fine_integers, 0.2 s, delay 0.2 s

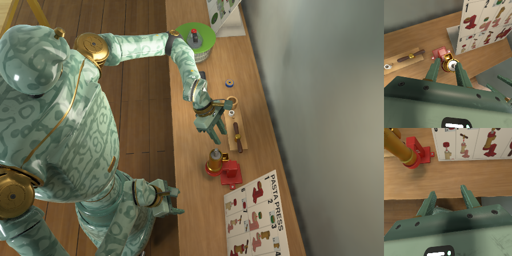R 402 -57 176, 50 26 -82, 46 -89 0, 60. L 498 172 286, 49 -19 -85, -28 -96 6, 37. Camera 533 -356 1198, -13 50 -85, 97 24 -1
40230,-5702,17618,-27885,-6871,-8701,5977,49753,17203,28573,28757,-3909,7944,3712

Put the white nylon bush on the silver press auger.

40242,-5661,17607,-27893,-6875,-8693,5977,50405,26722,25195,30486,5231,5003,3712
